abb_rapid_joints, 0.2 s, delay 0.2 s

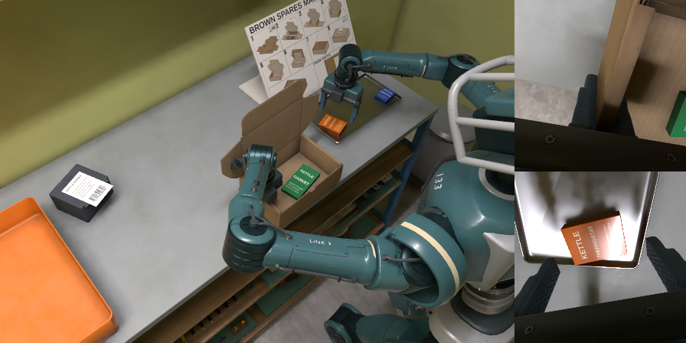R joints 82 29 -82 74 -97 91 118, 561 -165 76, 1 2 -100, -96 -27 -2, 93. L joints 109 49 -122 104 99 -70 52, 456 245 63, 0 -1 -100, 3 -100 1, 9. Torso joints 334. Base. Camera -76 727 1131, 46 -41 -79, -66 -76 1
T_ROB_R: MoveAbsJ [82.3,29.2,-81.8,73.6,-97.4,90.9,118.0], vmax, fine, tool0;
T_ROB_R: g_MoveTo 93.0;
T_ROB_L: MoveAbsJ [109.3,48.8,-122.5,103.9,98.8,-69.5,51.6], vmax, fine, tool0;
T_ROB_L: g_MoveTo 9.0;
Set_torso [334.3];
Set_base [0.0,0.0,0.0];

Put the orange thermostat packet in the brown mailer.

T_ROB_R: MoveAbsJ [80.0,28.8,-82.6,72.8,-98.8,88.3,117.7], vmax, fine, tool0;
T_ROB_L: MoveAbsJ [109.3,48.9,-122.4,104.0,98.9,-69.4,51.5], vmax, fine, tool0;
T_ROB_L: g_MoveTo 4.1;
Set_base [0.1,0.2,0.0];
